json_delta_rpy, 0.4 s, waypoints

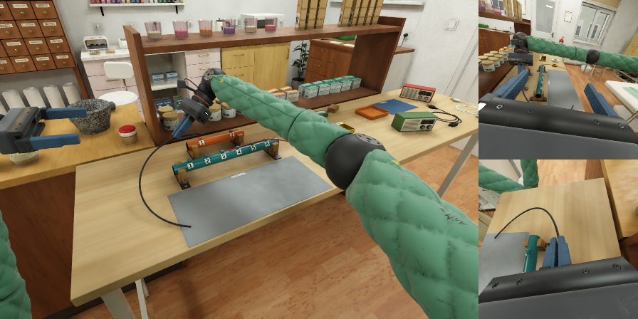R 744 425 967, -63 42 -65, 56 83 -1, 3. L 489 499 1110, 61 -79 -7, -79 -61 -5, 110. Camera 146 34 1340, 79 24 -56, 29 -96 0

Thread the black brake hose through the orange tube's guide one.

{"right": {"position": {"x": 4.5, "y": 27.5, "z": -27.7}, "rotation": {"roll": 0.1, "pitch": -0.4, "yaw": 2.9}, "grip": 0.00}, "left": {"position": {"x": -0.2, "y": 0.0, "z": 0.2}, "rotation": {"roll": 0.1, "pitch": -0.1, "yaw": 0.0}}}
